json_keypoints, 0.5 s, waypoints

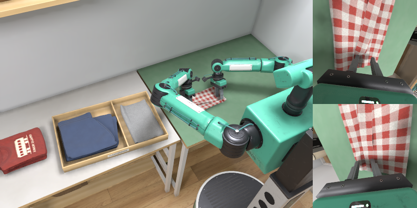R 551 -100 806, -42 0 -91, 91 -1 -42, 36. L 571 115 807, -42 0 -91, -91 1 42, 36. Base. Camera -338 843 2166, 57 -31 -76, -45 -89 3
{"right": {"points": [601.4, -100.0, 914.9, 525.7, -99.4, 817.7, 576.5, -100.0, 794.2]}, "left": {"points": [621.8, 115.3, 915.3, 545.6, 115.5, 818.4, 596.0, 114.7, 794.8]}, "base": [0.0, 0.0, 0.000]}

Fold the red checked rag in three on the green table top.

{"right": {"points": [568.2, -100.5, 917.0, 492.4, -99.9, 819.8, 543.1, -100.4, 796.3]}, "left": {"points": [572.2, 115.6, 917.3, 496.1, 115.8, 820.5, 546.5, 115.0, 796.9]}, "base": [0.1, 0.0, 0.000]}
